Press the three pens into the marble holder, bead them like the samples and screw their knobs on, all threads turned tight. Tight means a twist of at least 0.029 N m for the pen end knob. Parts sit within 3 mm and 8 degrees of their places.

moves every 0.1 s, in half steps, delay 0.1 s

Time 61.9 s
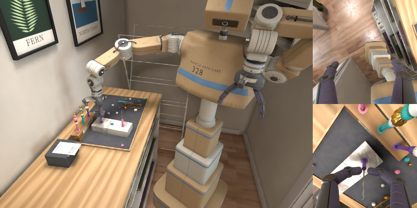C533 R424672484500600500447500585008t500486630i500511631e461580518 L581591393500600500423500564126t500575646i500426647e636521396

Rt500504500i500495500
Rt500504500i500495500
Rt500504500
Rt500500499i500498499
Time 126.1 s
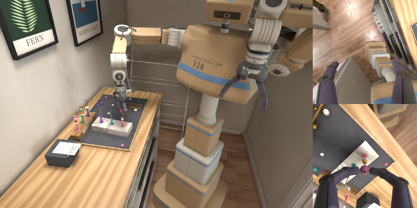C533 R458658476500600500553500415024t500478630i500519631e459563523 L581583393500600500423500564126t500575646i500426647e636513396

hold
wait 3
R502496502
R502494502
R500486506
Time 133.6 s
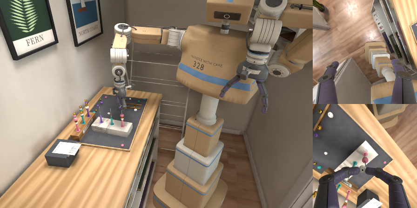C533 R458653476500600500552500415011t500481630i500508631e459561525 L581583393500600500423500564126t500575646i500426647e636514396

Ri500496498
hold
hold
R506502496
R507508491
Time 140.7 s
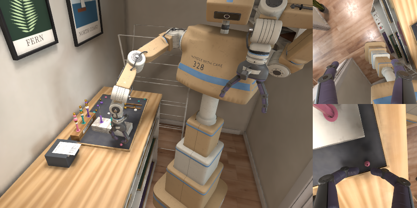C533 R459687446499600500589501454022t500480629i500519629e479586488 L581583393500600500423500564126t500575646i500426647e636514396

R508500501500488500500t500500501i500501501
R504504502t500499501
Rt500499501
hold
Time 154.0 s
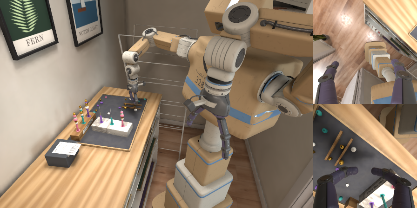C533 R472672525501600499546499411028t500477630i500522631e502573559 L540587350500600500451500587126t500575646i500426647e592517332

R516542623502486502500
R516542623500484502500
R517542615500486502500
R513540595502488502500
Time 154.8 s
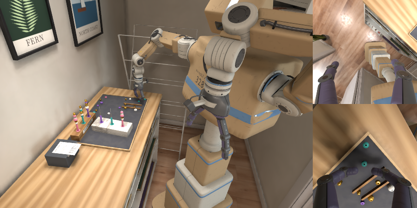C533 R476688562501600500559499419028t500477630i500522631e511574564 L540587350500600500451500587126t500575646i500426647e592517332

hold
hold
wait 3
R502498498
hold
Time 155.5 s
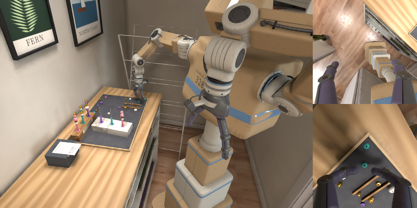C533 R476688562500600500559499419028t500477630i500522631e510574564 L540587350500600500451500587126t500575646i500426647e592517332

R502496498
hold
hold
R502506500
R500516500
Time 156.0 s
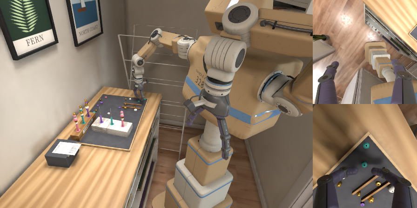C533 R476688562500600500559500419028t500477630i500522631e510575564 L540587350500600500451500587126t500575646i500426647e592517332

R500524500
R500528500
R502522500
R504514500
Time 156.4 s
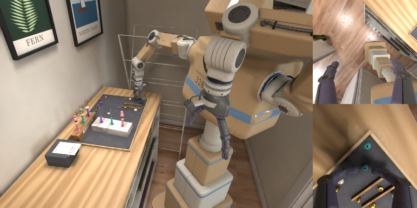C533 R475695562501600500559499419028t500477630i500522631e505577561 L540587350500600500451500587126t500575646i500426647e592517332

hold
hold
hold
hold
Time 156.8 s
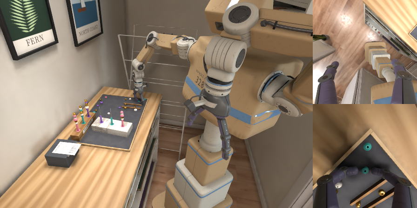C533 R476696562500600500559500419028t500477630i500522630e505577560 L540587350500600500451500587126t500575646i500426647e592517332

Rt500506500i500495500
hold
hold
Rt500503500i500495500
hold
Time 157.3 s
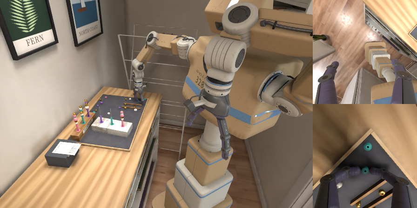C533 R475696562500600500559500419018t500483629i500517630e505577560 L540587350500600500451500587126t500575646i500426647e592517332

Rt500502501i500496501
Rt500503501i500496501
Ri500495500
Rt500499499i500499499
R502500500t500501498i500496497
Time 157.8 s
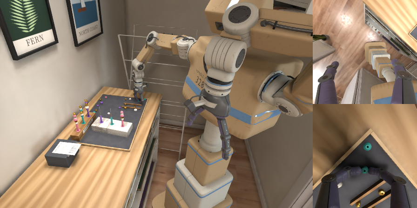C533 R476696562500600500559500419012t500485631i500514631e505577560 L540587349500600500451500587126t500575646i500426647e592517332

R502494500
R502484498i500496499
R497472486
R489460465t500502499
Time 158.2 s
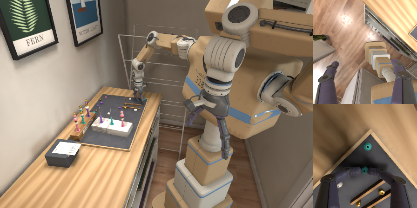C533 R475694562500600500559500419012t500484629i500513630e506576562 L540587350500600500451500587126t500575646i500426647e592517332

R477460436502502500500
R463466407t500503500
R455470389500502500500
R452472379500504500500
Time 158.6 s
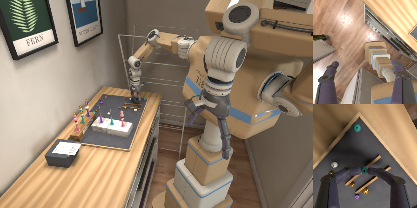C533 R469687546500600500558500419012t500484630i500513630e502576558 L540587350500600500451500587126t500575646i500426647e592517332

R452472379
R453470381500502500500
R455462385498504500500
R459448393
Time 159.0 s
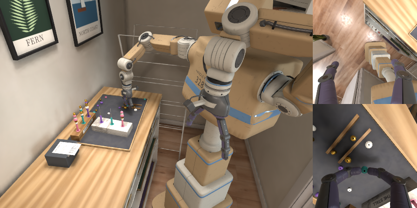C533 R457681519500600500556500417011t500485630i500513630e488577545 L540587350500600500451500587126t500575646i500426647e592517332

R462432399500502500500
R462420405
R465414408500504500500e458460427
R465412408e463446417 Le496500502
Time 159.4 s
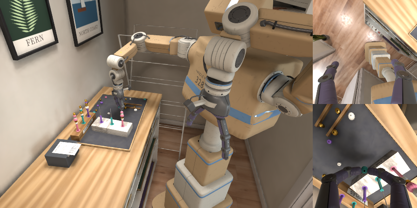C533 R448666497500600500554500416011t500485630i500513630e480571531 L540587350500600500451500587126t500575646i500426647e592517332

R469424418500502500500e471446416
R477450438e480466429
R487474459500502500500e488480451
R497494482e494490470 L504498502
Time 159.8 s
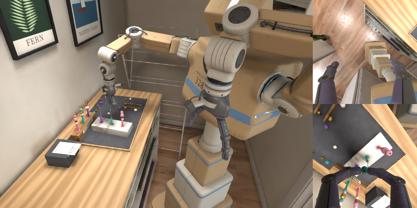C533 R442652481500600500553500415011t500485630i500513630e475562518 L540587349500600500451500587126t500575646i500426647e592517333

R500502496
hold
hold
hold
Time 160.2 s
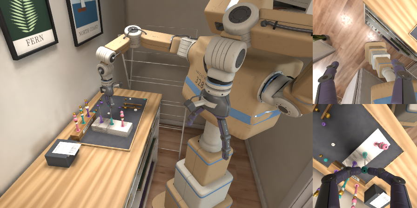C533 R441653480500600500552500415011t500485630i500513630e475562516 L540587350500600500451500587126t500575646i500426647e592517332

R504498500
hold
R504498502
R506498502
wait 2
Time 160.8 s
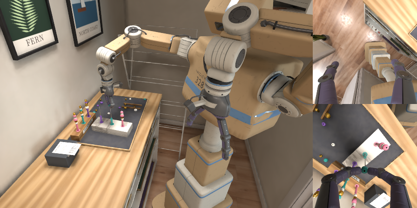C533 R441653480500600500552500415011t500485630i500513630e475562517 L540587349500600500451500587126t500575646i500426647e592517332

hold
R502502500
R502508498t500503498
R504510498
R504510500
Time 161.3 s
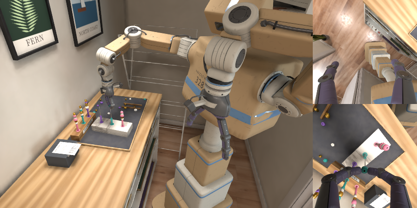C533 R441655480500600500552500415011t500485630i500513630e475563516 L540587349500600500451500587126t500575646i500426647e592517333

R504510500
R504508500
R502506500
R502506500
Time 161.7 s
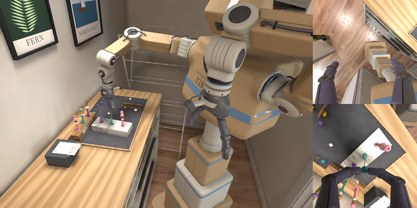C533 R441657480500600500552500415011t500485630i500513630e475564516 L540587349500600500451500587126t500575646i500426647e592517332

hold
hold
hold
hold
hold
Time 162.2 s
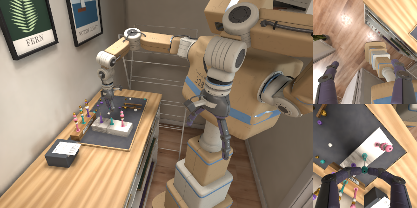C533 R441658480500600500552500415011t500485630i500513630e474565516 L540587349500600500451500587126t500575646i500426647e592517332

hold
R502496502
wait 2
Ri500497499
R504496500t500500501i500499500
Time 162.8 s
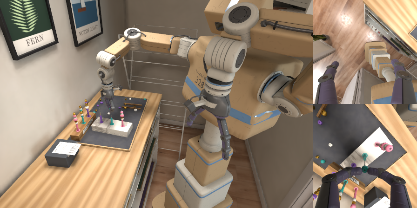C533 R441658480500600500552500415010t500486629i500513631e474565516 L540587349500600500451500587126t500575646i500426647e592517332

Rt500498501i500501500
Rt500496501i500503500
Rt500494500i500505499
Rt500493500i500508499
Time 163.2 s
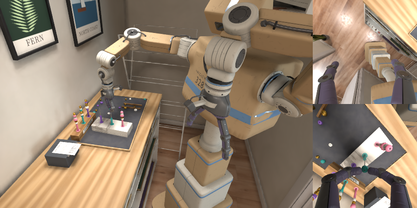C533 R441658480500600500552500415013t500485630i500514631e475565516 L540587349500600500451500587126t500575646i500426647e592517332

hold
Ri500504500
hold
hold
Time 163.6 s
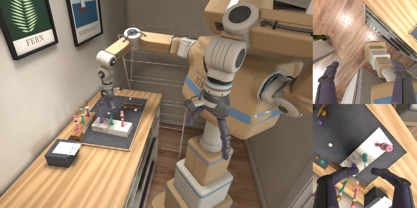C533 R441658480500600500552500415027t500478630i500522630e475565516 L540587349500600500451500587126t500575646i500426647e592517333

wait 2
R504496502
R504488506
R505484514500498500500
R511492539500494500500
R517508567500488500500
